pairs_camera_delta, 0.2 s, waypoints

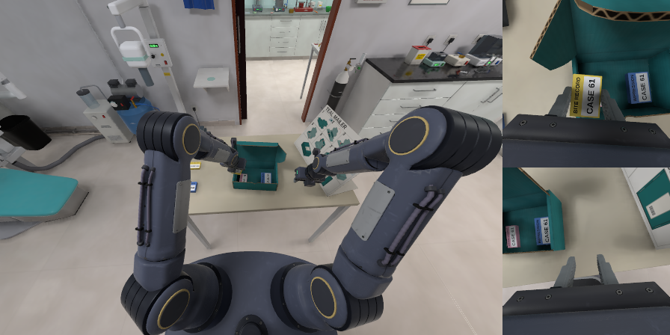R 227 61 775, -11 31 94, 99 12 8, 36. L -71 -3 853, 10 20 97, 97 17 -14, 49. Base. Head 0 52. Camera 792, 0 -62 -78

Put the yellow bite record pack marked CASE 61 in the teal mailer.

R: position x=+0 y=+0 z=+0 | L: position x=+50 y=-2 z=+14 rotation rx=-0.1 ry=-3.6 rz=-4.5 grip=-3 | base forward=+0 left=+0 turn_left=+0.0 | head pan=+0.1 tilt=+0.0
